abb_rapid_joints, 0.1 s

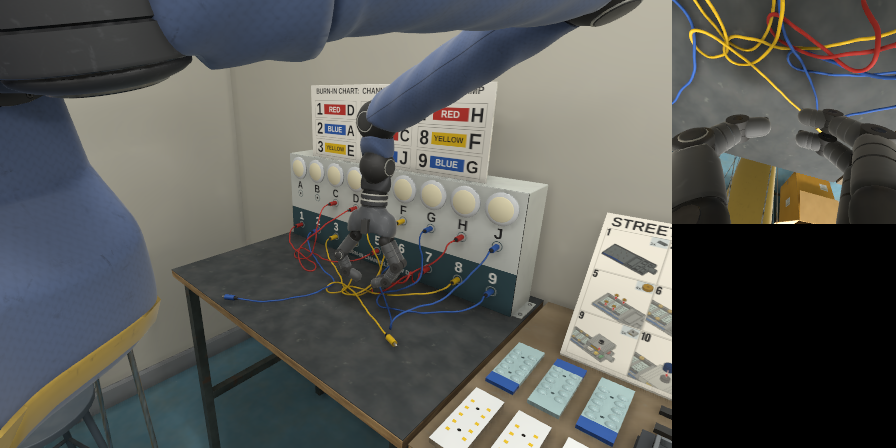R joints 102 47 -125 112 -65 7 -110, 636 -301 91, -16 3 -99, -14 -99 -1, 30, tips 0 -27 159, 15 26 160, -15 26 160. Torso joints 777. Base. Camera -148 -495 511, 89 31 -33, 32 -95 -1
MoveAbsJ [102.3,46.5,-125.5,112.1,-65.0,6.8,-109.7], vmax, fine, tool0;
g_MoveTo 30.3;
Set_thumb [0.0,-27.2,159.0];
Set_index [15.2,25.5,160.3];
Set_middle [-15.2,25.8,160.3];
Set_torso [777.4];
Set_base [0.0,0.0,0.0];

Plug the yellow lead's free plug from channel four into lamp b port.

MoveAbsJ [102.2,47.9,-127.1,115.6,-66.7,1.9,-129.9], vmax, fine, tool0;
Set_thumb [0.0,-27.3,159.0];
Set_index [15.2,25.4,160.2];
Set_middle [-15.2,25.8,160.2];
Set_torso [776.2];
